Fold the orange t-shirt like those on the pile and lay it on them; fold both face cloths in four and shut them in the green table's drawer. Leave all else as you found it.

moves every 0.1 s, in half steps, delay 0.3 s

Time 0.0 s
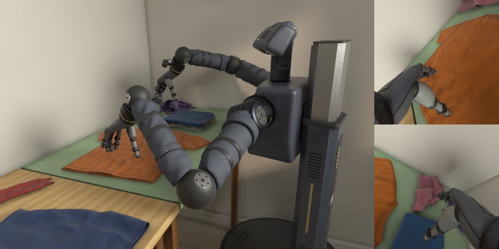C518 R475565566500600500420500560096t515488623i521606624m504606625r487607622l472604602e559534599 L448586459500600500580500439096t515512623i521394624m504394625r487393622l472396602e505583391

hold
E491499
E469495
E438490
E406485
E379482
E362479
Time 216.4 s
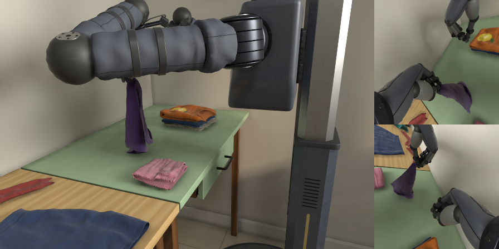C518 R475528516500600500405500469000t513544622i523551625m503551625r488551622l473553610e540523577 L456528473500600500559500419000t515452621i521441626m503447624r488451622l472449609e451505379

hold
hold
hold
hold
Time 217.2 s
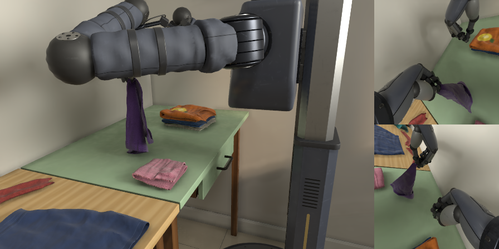C518 R475528516500600500405500469000t513544622i523551625m503551625r488551622l473553610e540523577 L456528473500600500559500419000t515452621i521441626m503447624r488451622l472449609e451505379

hold
hold
hold
hold
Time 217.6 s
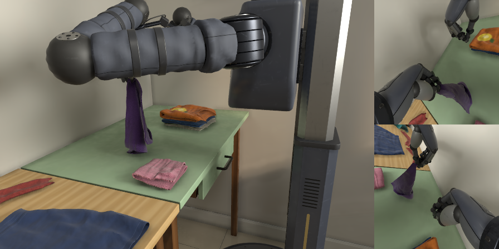C518 R475528516500600500405500469000t513544622i523551625m503551625r488551622l473553610e540523577 L456528473500600500559500419000t515452621i521441626m503447624r488451622l472449609e451505379

hold
hold
hold
Ri499499500
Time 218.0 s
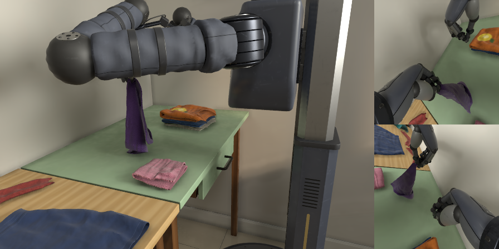C518 R475528516500600500405500469000t513544622i523551625m503551625r488551622l473553610e540523577 L456528473500600500559500419000t515452621i521441626m503447624r488451622l472449609e451505379

R503502507t501498501i500501501m501500500r500502500l499502500 L494500511500496500500
R507504521500502500500t500489502i501509502m500509501r499510501l498509501 L483502531500488500500
R507508532500504500500t500478502i500520501m499517501r500518501l499519500 L476502547500484500500
R509508535500504500500t500477501i501521500m500520500r500520500l500516500 L474502550500484500500m502510495
R509508535500504500500i499516499 L471500549501482502500
R510508533500504500500t501493500i499507499m501508499l501507499 L472500547501482502500
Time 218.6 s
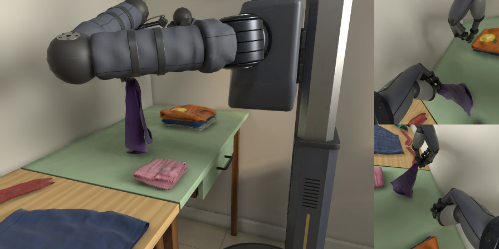C518 R476528518500600500405500469000t514542623i523553626m504553626r487554622l472555610e542524578 L454528476500600500562500422000t515452621i521441626m503447624r488451622l472449609e450505382

R509508531500506500500l501505499 L472500547500482500500t506469481e495488554
R510508533500506500500e539494514 L473500548500482500500e498488551
R505510528500504500500t501501500i499499499e533492510 L477506538501488502500e499496538
R499514513500502500500 L484516520501494502500
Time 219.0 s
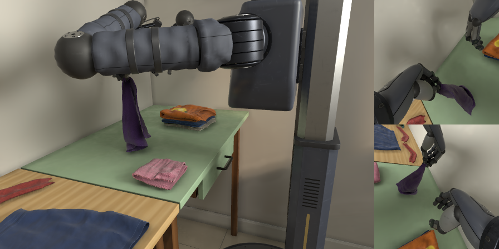C518 R478530526500600500404500473038t514520624i523574626m504572626r487573622l472572610e550524581 L448528487500600500572500430000t514452621i521441626m503448624r488451622l472449609e448504394

R496518502500502500500 L488524503i498527487
R495516498500502500500 L486522497
R496516500500502500500 L487524499
R495516504500502500500 L490524502
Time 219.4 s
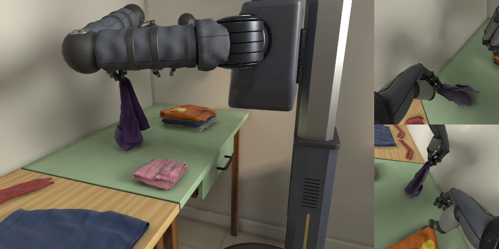C518 R479533531500600500403500476038t515520624i521573625m504574625r487574622l473576609e556524583 L443530495500600500578500437000t514452621i521441627m503447624r488451622l472449609e447503402

R495516504500504500500 L490524502l500501500
R494516502 L490524502
R495516498500502500500 L486524497500502500500
R493516494 L483526492500506500500
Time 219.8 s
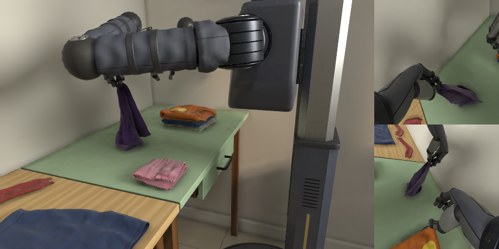C518 R477536532500600500403500477038t515520624i521573625m504574625r487574622l473576609e556526582 L441535495500600500578500437000t515452621i522441626m503447625r488451622l472449609e447506402

R493514494500502500500 L482528488500508500500
R492512492 L482530484500508500500
R492512492500502500500 L482528484500510500500
R491514493 L483528485500510500500
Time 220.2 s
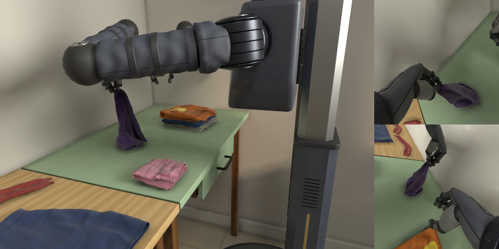C518 R476540531500600499402500479038t515520624i521573625m504574625r487574622l473576609e556527582 L437541495500600500577500436000t515452621i522441627m503447625r488451622l472450609e448509400

R493514494500502500500 L481528486501508502500
R493514494 L481530486501508502500
R492512492500502500500 L481530486500510500500
R492512492 L481528486502510499500e504504479
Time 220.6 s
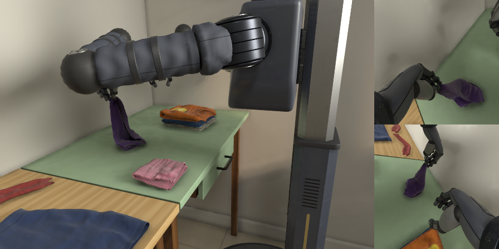C518 R474543530500600499402500480038t515520624i521573625m504574625r487574622l473576609e555529581 L433547491500600500572500430000t515452621i522441627m503447625r488451622l472450609e448513394

R492514492501502502500 L482528484502508499500e505506476
R493514490 L482526484500508500500
R493512490500502500500 L482526484500508500500
R493512488 L482524484500510500500
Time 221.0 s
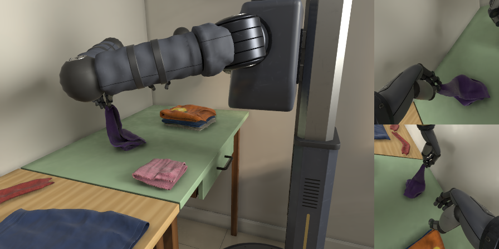C518 R473546529500600499402500482038t515520624i521573625m504574625r487574622l473576609e554531580 L429554488500600500567500426000t515452621i522441627m503447625r488451622l472450609e449516390

R493514488500502500500 L482524484500510500500
R493514488 L481524482500508500500
R493514488500502500500 L481524482500508500500
R493512488500502500500 L482524484500510500500
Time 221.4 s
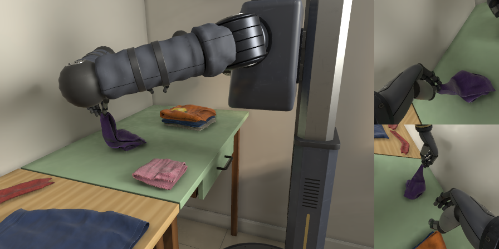C518 R471549526500600500401500483038t515520624i521573625m504574625r487574622l473576609e552532578 L425560485500600500561500421000t515452621i522441627m503447625r488451622l472450609e451518385

R493512490500502500500 L480524484500510500500
R493514490500502500500 L482524484500508500500
R493514488500502500500 L481524482500508500500
R492514486 L482522479500508500500
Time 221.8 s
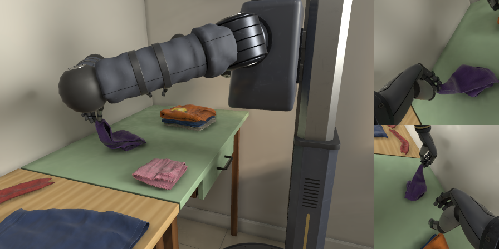C518 R469552524500600500401500484038t515520624i521573625m504574625r487574622l473576609e550534577 L421565481500600500556500417000t515452621i522441627m503447625r488451622l472450609e452520382

R489516485500502500500 L482522477500508500500
R489518485 L482522477500508500500
R492518486500502500500 L482522477500508500500
R492516486500504500500 L482520477500508500500
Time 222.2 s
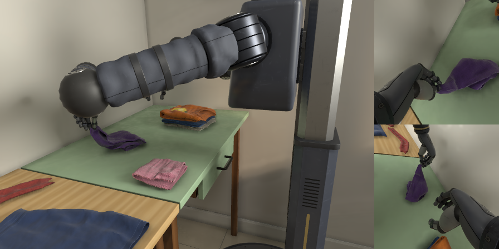C518 R468555521500600500401500486038t515520624i521573625m504574625r487574622l473576609e548537575 L417570477500600500550500414000t515452621i523441627m503447625r488451622l472450609e453522379

R491516484 L482520477500508500500
R491516484501502502500 L482520477500508500500
R493512490 L486516482500506500500
R496506495 L492506492
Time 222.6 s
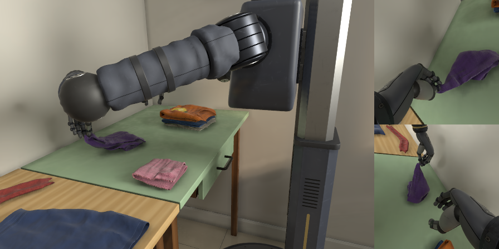C518 R465559518500600499401500488038t515520624i521573625m504574625r487574622l473576609e545539573 L413575472500600500545500411000t515452621i523441627m503447625r488451622l472450609e454523377

hold
hold
hold
hold
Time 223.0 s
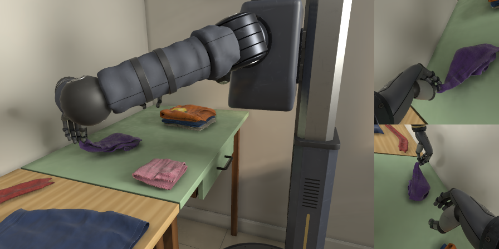C518 R464562515499600500401499489038t515520624i521573625m504574625r487574622l473576609e544541571 L410579468500600500541500409000t515452621i523441627m503447625r488451622l472450609e455524376

R501510487500506511500t500502500m500499500r500499500l500499500
R501522476500512522500t501508499i500497499m500498499
R500526470499512524500t500502500i500499500m500499500
R498524470500512526500t501508499i500496500m500497500
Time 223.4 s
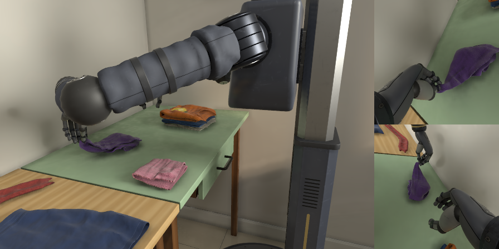C518 R464562515498600500401498489038t515520624i521573625m504574625r487574622l473576609e544541571 L410579468500600500541500409000t515452621i523441627m503447625r488451622l472450609e455524376

R497526468500512526500t500496501i500501501m500500501
R499526468500512526500
R500526470500514526500m500501500
R498526470500514526500
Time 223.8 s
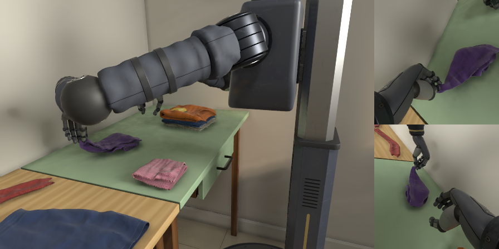C518 R463567509479598501402479499029t516527623i521570625m504571625r487573622l473575609e547549567 L410578469500600500541500409000t515452621i523441627m503447625r488451622l472450609e455524376

R497526468502512525500
R496526471502512525500e517538464
R494524476502512521500
R493522483503510516500
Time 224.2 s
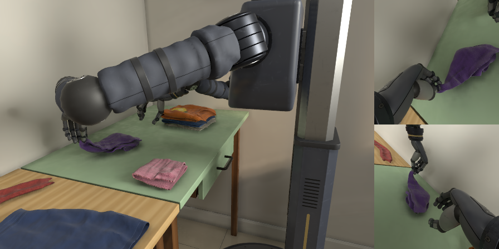C518 R462573502461592504408461508035t515522624i521572625m504572625r487573622l473575609e552559560 L410578469500600500541500409000t515452621i523441627m503447625r488451622l472450609e455524376

R490520487502508514500
R490520487504508514500
R490522487504510514500
R490522487504510514500
